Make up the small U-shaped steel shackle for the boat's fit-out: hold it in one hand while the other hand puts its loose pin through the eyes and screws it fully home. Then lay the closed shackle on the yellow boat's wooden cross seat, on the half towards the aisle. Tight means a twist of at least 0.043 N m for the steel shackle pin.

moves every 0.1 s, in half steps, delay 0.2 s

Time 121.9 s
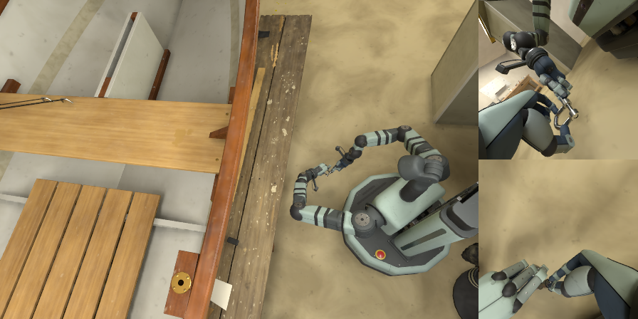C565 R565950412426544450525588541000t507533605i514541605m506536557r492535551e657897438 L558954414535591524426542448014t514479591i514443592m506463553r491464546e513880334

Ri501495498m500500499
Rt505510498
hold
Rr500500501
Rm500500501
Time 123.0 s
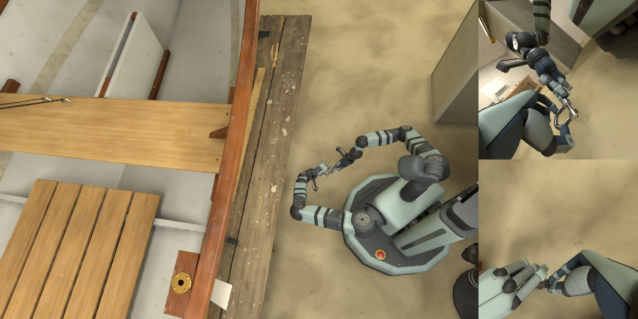C565 R565950412425543450521587545000t506531605i515541605m505537556r491535550e658897438 L558954414535591524426542448014t514479591i514443592m506463553r491464546e513880334

R499500498529482521500t501496499i499505501
R499500498540476529500t503494499i498511501m500500503r500499502
R499498498546472532500t504493499i497517500m500500505r500499504e553522488
R499498498546472532500t504496500i497518499r500499505
R500500500539478527500t503500500i498514496m500500504
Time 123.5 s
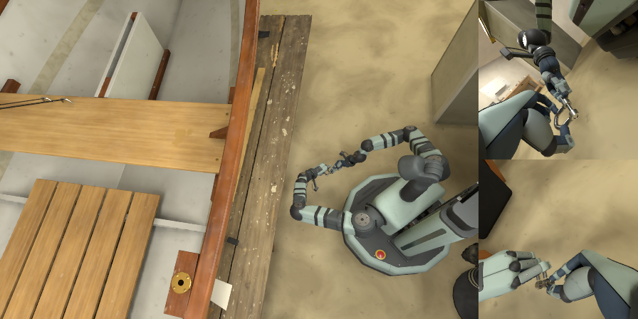C565 R565950412426543449496573568002t508527604i514545606m506537557r492534550e664898438 L557954414535591524426542448014t514479591i514443592m506463553r491464546e513880334

R501500502522490516500t502503500i500502499
Ri500495501r500500501
Ri501493501r500500501
hold
Ri500497500
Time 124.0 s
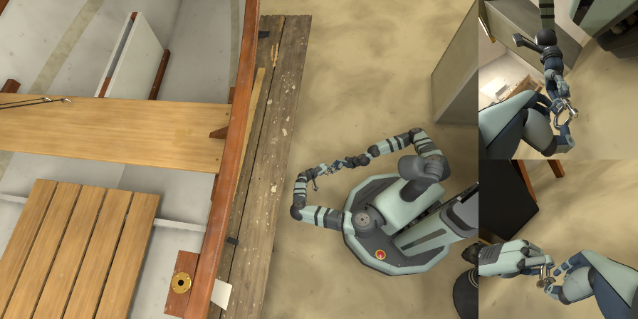C565 R565950412426543449477555581008t512526604i512556605m506537562r492534555e673902436 L557954414535591524426542448014t514479591i514443592m506463553r491464546e513880334

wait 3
R502498504t500501500i500497500 Lt500490495
R505496506t501504500i501495500
R505496504502500499500i501494500
R501498502499500498500t501504500i501494500
R499498498494504497500t500504500i501494499
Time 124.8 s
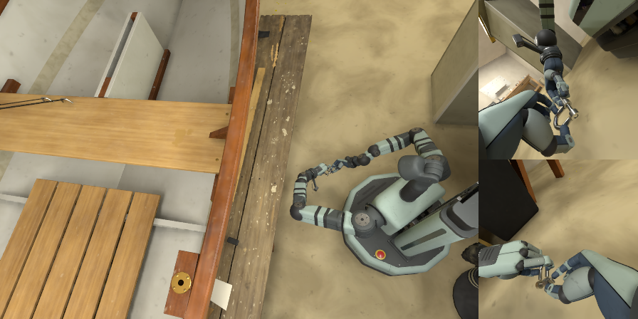C565 R565950412425543449477555580004t512527604i513550606m506537562r492534555e673901436 L557954414535591524426542448014t514479591i514443592m506463553r491464546e513880334

R500498500489508492500t500504500
R500498500478512484500t500502500i500499500
R502498499469518480500t500503499i500495499
R502500499467520476500t501507497i501491497m500500498r500500498e463494506
R502500499468518478500t501509496i502488495m500500497
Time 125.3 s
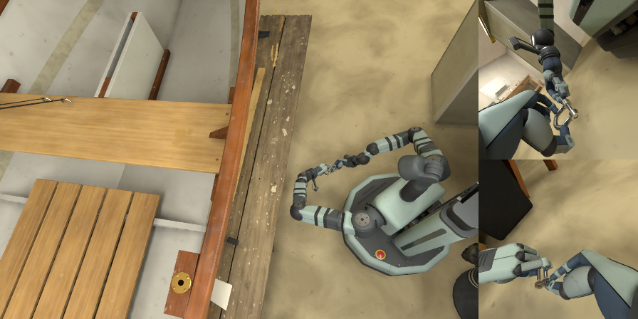C565 R565950413426544449485563576000t513531605i514545606m506537562r492534555e670900437 L557954414535591524426542448014t514479591i514443592m506463553r491464546e513880334

R502498499479512486500t501511497r500500497
Ri502489496m500500497
Rt502511497m500500497r500500498
Rr500500498
hold
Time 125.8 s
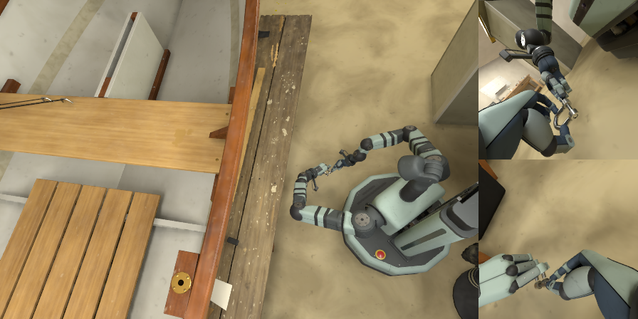C565 R566949412425544450505579561000t512532604i514544605m506537559r492534553e664898438 L557954414535591524426542448014t514479591i514443592m506463553r491464546e513880334

Rm500500497r500500498
hold
Rr500501498
Rm500501498r500501498
hold
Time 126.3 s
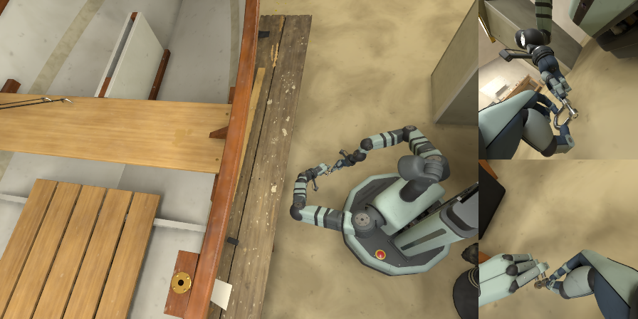C565 R566949412425544450505579561000t512532604i514544606m506537554r492534550e664898438 L557954414535591524426542448014t514479591i514443592m506463553r491464546e513880334

hold
R501500497485510488500t502511496i502487495r500501499
R501500497468518478500
R502498499462522475500
R502500499465522476500r500501499e467496497
R502498499478512484500 Lt500490496i502512494
R502498499493504495500
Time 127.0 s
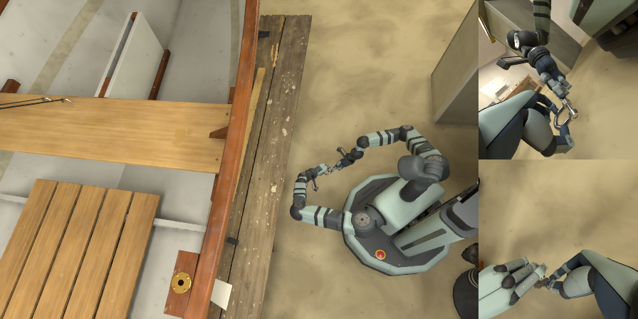C565 R566950412425544450522587544000t513532604i514544606m506538553r492536547e658896439 L557954414535591524426542448014t514479591i514443592m506463553r491464546e513880334

hold
hold
R502500499489506492500t503513495
R500500500477512487500i502487495e483488502
R500498500474514484500
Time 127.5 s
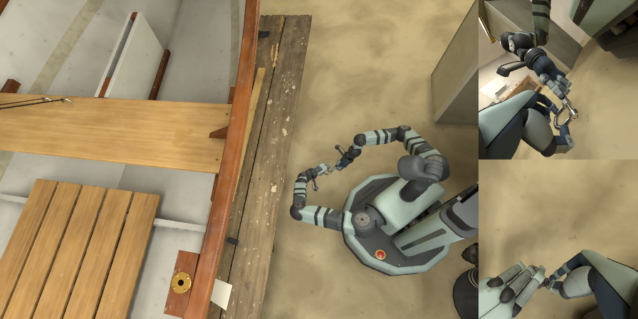C565 R566950412426544450530589534000t513532605i514544606m506538553r491536547e656896438 L557954414535591524426542448014t514479591i514443592m506463553r491464546e513880334

R500498500476514485500t502513495e482484505
R502498499486508491500i500486494
hold
hold
R501498502500500500500t503513495i496487494
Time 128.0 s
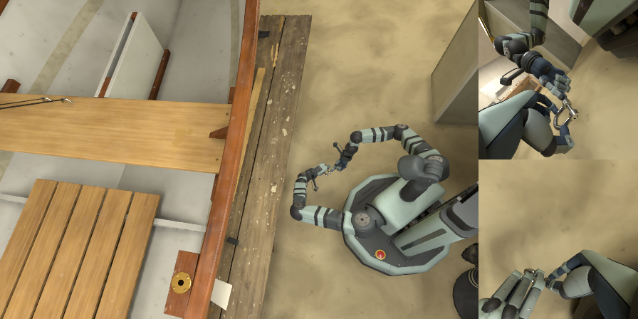C565 R566950412425543449544589512000t513533604i518544606m506538553r491536547e652893439 L557954414535591524426542448014t513479591i514443592m506463553r491464546e513880334

Rt505512495i495487494
Rt507511496i496487494
Rt508509497i500490495
R502500499503498501500t503504499i501497499
R502500499506496503500t500501499i501501500
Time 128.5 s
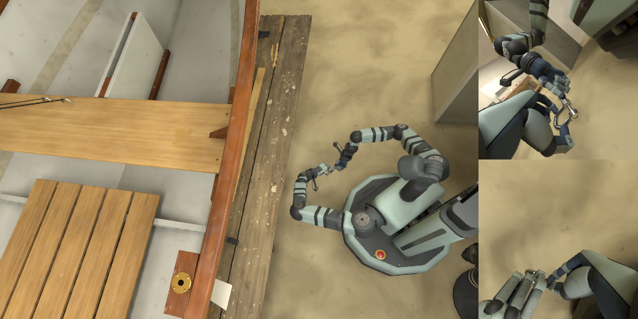C565 R566949412425543450544589512000t509533604i516541605m506538553r491536547e651893439 L558954414535591524426542448014t513479591i514443592m506463553r491464546e513880334

R502498499509496504500i500501500
R502500499511494508500t501500500i501501500
R500500500524486517500t501500500i501501500
R500500500535478524500t502497500i500504500m500500501r500499501
R500498500545472530500t502493500i498509499m500499504r500499503e538514500
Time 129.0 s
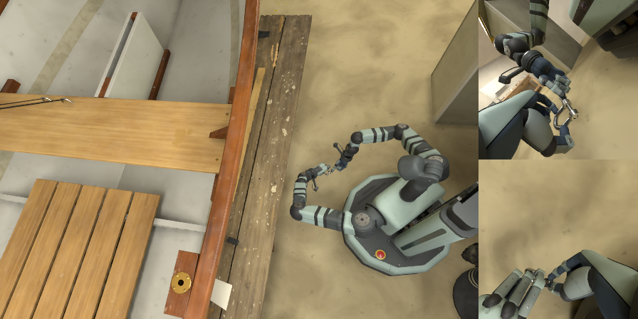C565 R566950412426544450540590519000t509532603i518544606m506538553r491536547e653893439 L557954414535591524426542448014t513479591i514443592m506463553r491464546e513880334

R500498500549472533500t503492501i497509500m500498506r500499504
R500498500532482522500t502495501i496506500m500499506r500499504
Rt502499501m500500505r500499505
Rt501501500i498500500m500500504r500499504
Rr500499504
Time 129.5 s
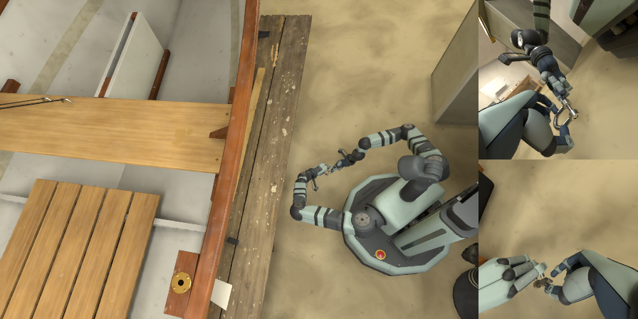C565 R566950412426544449511582556007t512525604i516552605m506536558r492535550e661895439 L557954414535591524426542448014t513479591i514443592m506463553r491464546e513880334

Rt500501500i499499500
hold
hold
R498498501518490513500t500503500i500497500
R496498502535482524500t500505500i500495500
R498500501534482523500t500505500
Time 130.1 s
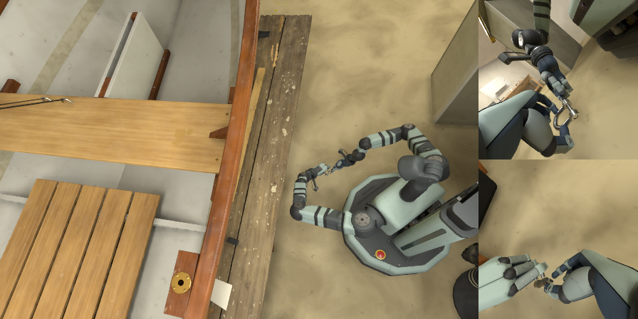C565 R566950412426544449510582556005t513526605i513552605m506536562r492534555e661895439 L557954414535591524426542448014t513479591i514443592m506463553r491464546e513880334

R500498500525486518500t500505500i501495500
R500498500515492510500t500505500i501495500
R501500502501500502500t500505500i501495500
R500500500490506494500t500503499i500497499
R499498498480512488500t501507497i501493497m500500498r500500498e479498499
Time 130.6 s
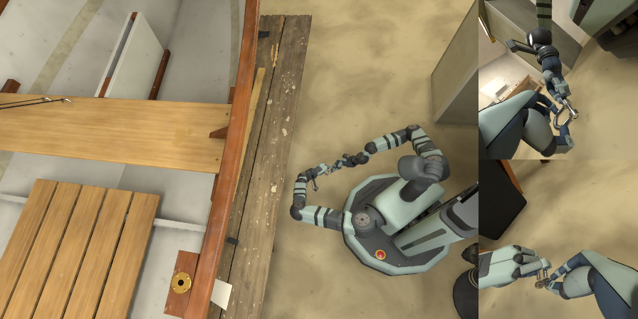C565 R565950413425544450488565575000t513532605i514546606m506536562r492534555e668898439 L557954414535591524426542448014t513479591i514443592m506463553r491464546e513880334

R501498497466520477500t501511495i501491495m500500497
R502500499451528467500i501493496r500500497
R502500499445532463500m500500497
R502498499445532463500m500500497r500500498e450490499
R503498501447530464500t503509497r500500498
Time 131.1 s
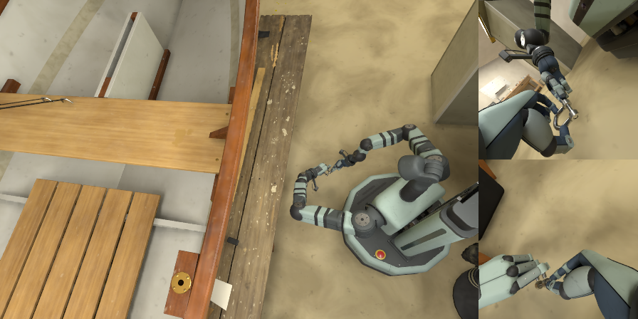C565 R565950412425543450511582556000t512532604i514544605m506536560r492534553e661895439 L557954414535591524426542448014t513479591i514443592m506463553r491464546e513880334

R502498499454526468500
R502498499472516481500m500500497r500500498
hold
Rr500500498
hold
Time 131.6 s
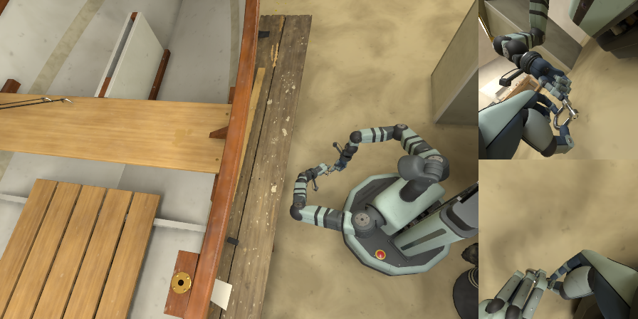C565 R565950412425544450544589511000t512533604i514545605m506536556r492534551e651893439 L557954414535591524426542448014t513479591i514443592m506463553r491464546e513880334

Rm500501498r500501498
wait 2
R500498500492504493500e491486505
R500498500482510487500r500501499e483476507
R500498500476512485500e482476505
R503500501476512485500
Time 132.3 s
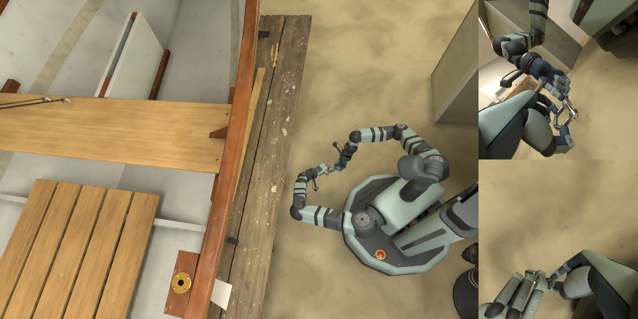C565 R565950412425544450547588507000t512533604i514545605m506537553r492535548e650892439 L558954414535591524426542448014t513479591i514443592m506463553r491464546e513880334

R503500501486508491500e492490502
Rt505510497r500501500
hold
hold
hold
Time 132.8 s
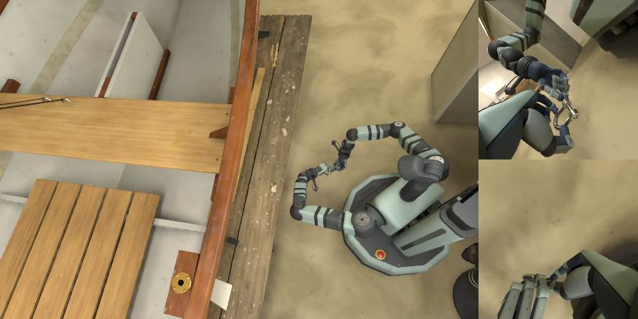C565 R565950412425544450555583490000t511533604i514545605m506537553r492536547e647888440 L557954414535591524426542448014t513479591i514443592m506463553r491464546e513880334

R503498501503498501500t503505499i501496499
R504498500505498502500t500500499i500499500
R504498500507496505500t500499500i500501500
R503498501508494507500
R504498503521488514500t501500500i500502500
R504496503538478525500t500499500
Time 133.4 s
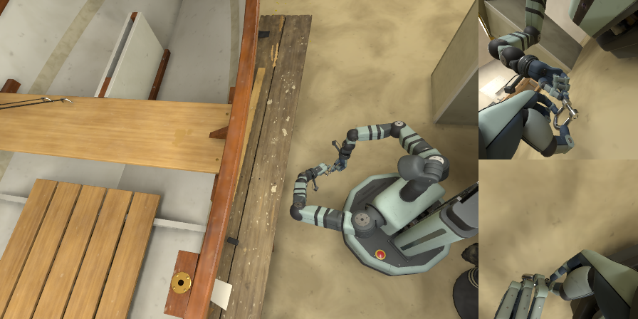C565 R566949412426544450554584494000t511531604i514545605m506537553r492536547e648887440 L557954414535591524426542448014t513479591i514443592m506463553r491464546e513880334

R505494506560466541500t500497500i499504500
R508494507576456550500e565510507
R509494504577454552500t501497500i499503500m500500503r500499503
R507494505571458549500i499503500m500499504r500498505
R505494504567462546500i500502500m500499507r500498505
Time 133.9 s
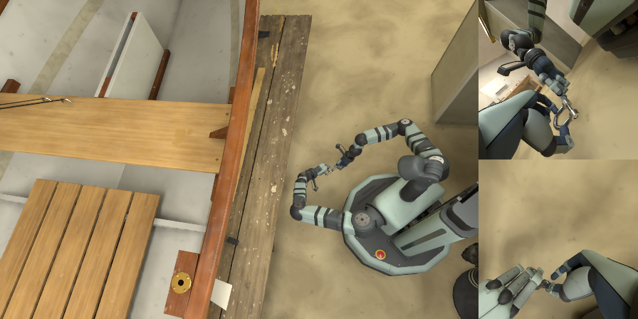C565 R567949413426544450523588542002t511528604i513549605m506537553r492536547e658888442 L557954414535591524426542448014t513479591i514443592m506463553r491464546e513880334

R501496502563462544500t501500500r500499505
R498498501561464543500t501500500r500499504
R499498503564464545500i500501500m499501503e539540475
R498498505570462547500m499500502
R497498504574458551500
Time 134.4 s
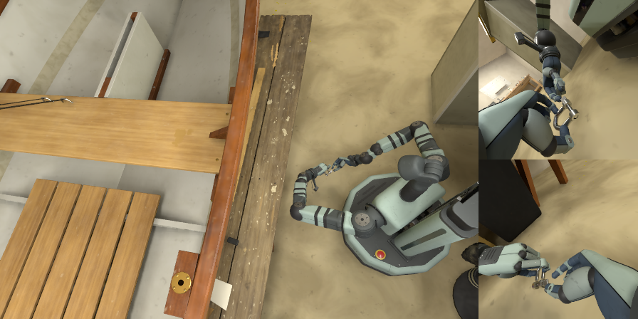C565 R568948414426544449468544584005t512527604i513552605m506536560r492534554e674894440 L557954414535591524426542448014t513479591i514443592m506463553r491464546e513880334

R498498501581452555500m500500501e497532481
R498498501585450559500
R495500498586450561500
R492502493587450558500
R487504489586450557500
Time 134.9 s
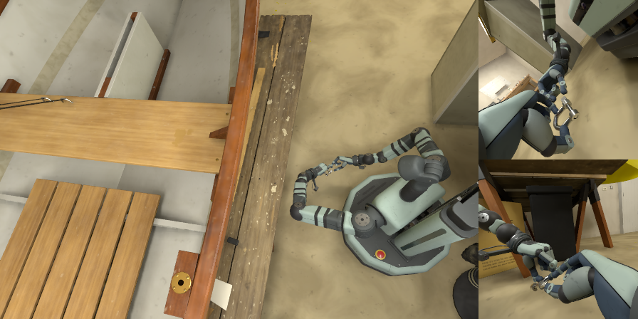C565 R567948415426544450434461564005t513527604i513552605m505536562r492534555e676902435 L557954414535591524426542448014t513479591i514443592m506463553r491464546e513880334

R487506489572456548500
R494504492538476525500
R499500498511492508500
hold
hold
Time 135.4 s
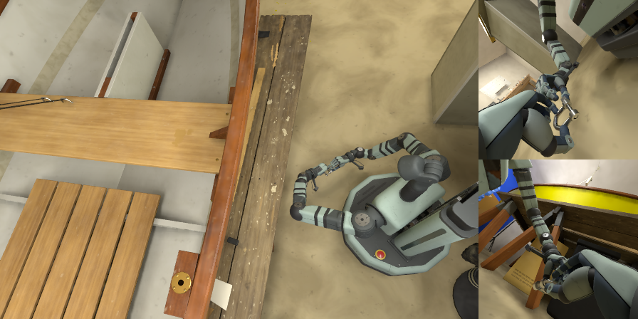C565 R565949413425544450451413496005t513527604i513552605m505537562r492534555e661907432 L557954414535591524426542448014t513479591i514443592m506463553r491464546e513880334

hold
R499500498507496505500t500503500i500499500
R496500497516492510500t500505500i500497500
R496498497514492509500
R499498498507494505500t500505500i500497500
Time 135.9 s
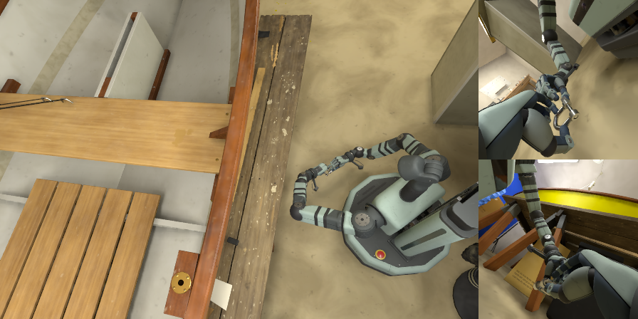C565 R565949413425544450454411491004t513528604i513552605m505537562r492534555e660907432 L557954414535591524426542448014t513479591i514443592m506463553r491464546e513880334

R500498500501500502500t500500499i500496501
R500498500496504497500t500499500
R500498500489508492500i501495500
R500498500482510487500t500501500i501495499
R502498499476512485500t501506499i501493498
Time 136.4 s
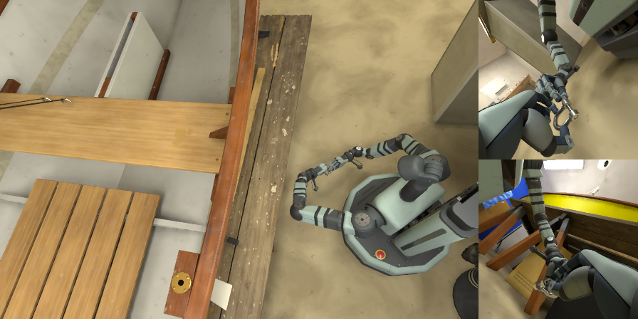C565 R564949413425544450456411488000t512530604i513547606m505537562r492534555e658907431 L557954414535591524426542448014t513479591i514444591m506463553r491464546e513880334

R500500500473516483500t501510497i501490496m500500497r500500498
R500500500472516481500t502511496e528502501
R500500500475516482500t502511496i502490496r500500497
R500500500485510490500m500500497
R500500500r500500498
